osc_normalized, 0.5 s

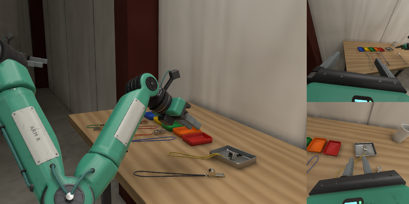R 362 -685 117, 54 -58 -61, -56 -79 25, 26. L 612 24 241, 44 -88 -17, -89 -45 1, 110. Camera -598 -885 436, 92 31 -25, 32 -95 0

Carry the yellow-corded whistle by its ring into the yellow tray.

[0.089, -0.265, -0.128, 0.389, 0.266, -0.168, 0.53, 0.000, 0.000, 0.000, 0.000, 0.000, 0.000, -1.00]
